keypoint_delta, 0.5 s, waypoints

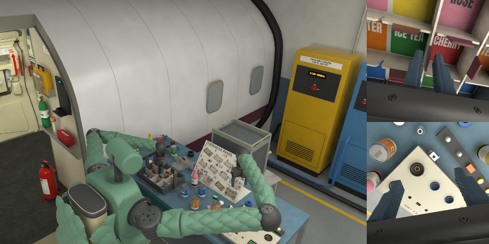R 383 1206 1521, 0 100 0, 97 0 26, 76. L -130 1379 1862, 1 100 0, 71 -1 -71, 16. Base. Camera 1447, 1 46 89, 100 -3 0

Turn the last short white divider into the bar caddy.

R501500500499501500499501500 L526459529505501468493500534 B500500500
